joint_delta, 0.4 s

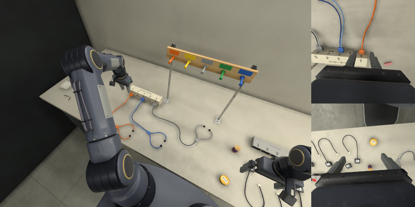R joints 7 5 0 130 -28 45 12, 308 -270 185, 0 1 -100, 0 100 1, 110. L joints 32 42 -2 73 -16 52 -26, 507 504 112, 8 -1 -100, 0 100 0, 40. Torso joints 563. Base. Camera 39 36 769, 54 28 -79, 46 -89 0

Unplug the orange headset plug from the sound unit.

R509496492495498502484500 L506512502478502503492500 B500500500
